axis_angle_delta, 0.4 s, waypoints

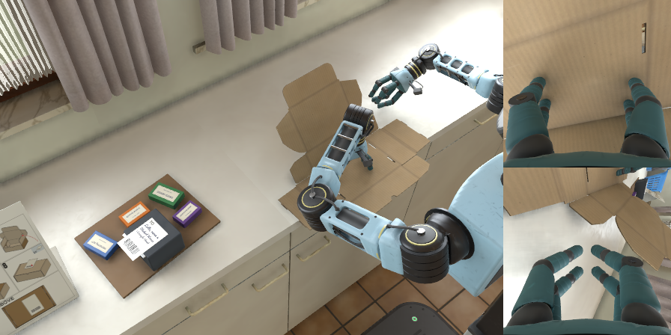R 630 -240 60, 17 83 -52, 11 51 85, 10, tips 18 -13 131, 19 13 131, -19 14 131, -19 -14 131. L 479 20 14, 0 0 -100, 21 98 0, 112, tips 18 66 131, 19 -66 131, -19 -66 131, -19 66 131. Base. Camera -144 752 1119, 56 -34 -76, -57 -82 -5

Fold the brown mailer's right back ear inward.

right position: -0.2 4.9 -3.2; rotation: -0.65 0.17 -0.74 2.4; gripper: 0.0; thumb: 0.0 0.5 -0.1; index: 0.0 -0.7 -0.2; middle: 0.0 -0.7 -0.2; ring: 0.0 0.7 -0.2
left position: 0.2 0.2 -0.8; rotation: 0.88 -0.01 -0.48 0.2; gripper: 10.1; thumb: -0.1 -0.2 0.1; index: 0.0 0.7 0.2; middle: 0.0 0.1 0.0; ring: 0.0 -0.3 0.2
base: 0.0 0.0 0.0
